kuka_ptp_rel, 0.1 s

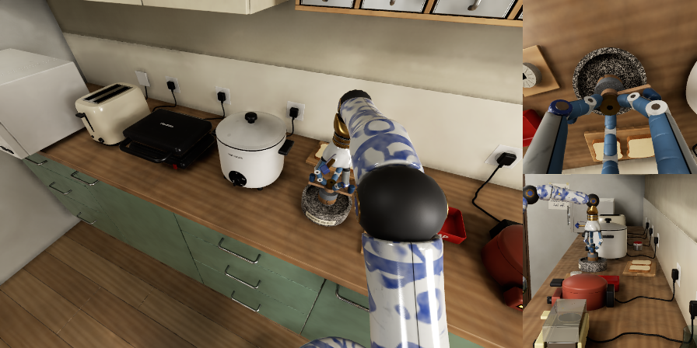R joints -38 37 -22 68 13 77 -31, 556 239 124, 1 0 -100, 66 75 1, 23, tips 0 -20 146, 17 10 146, -15 10 146. Torso joints 499. Base. Camera 14 191 629, 64 35 -69, 48 -88 0

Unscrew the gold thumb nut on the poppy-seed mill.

PTP_REL {A1 1.52, A2 -0.11, A3 2.56, A4 -0.32, A5 -1.52, A6 0.15, A7 -10.28}
GRIP(8.2)
